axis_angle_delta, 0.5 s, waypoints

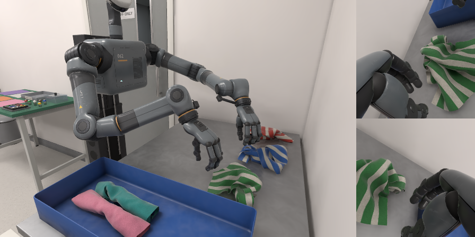R 617 -228 929, 0 0 -100, 97 -24 0, 41, tips 17 18 123, 26 75 125, 6 76 125, -15 75 121. L 692 -1 925, 1 -1 -100, -67 74 -1, 29, tips 17 -25 123, 26 -69 125, 6 -70 125, -15 -70 121. Base. Camera 802 -756 1260, -45 83 -32, 88 48 0

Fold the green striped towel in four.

right position: 1.9 1.9 -3.5; rotation: -0.02 -0.05 -1.00 18.4; gripper: 3.9; thumb: 0.0 0.1 0.0; index: 0.0 0.0 0.0; middle: 0.0 -0.1 0.0; ring: 0.0 -0.1 0.0
left position: 1.0 -1.8 -3.5; rotation: -0.11 -0.03 -0.99 3.9; gripper: 2.9; thumb: 0.0 0.1 0.0; index: 0.0 0.1 0.0; middle: 0.0 0.0 0.0; ring: 0.0 0.1 0.0
base: 0.0 0.0 0.0
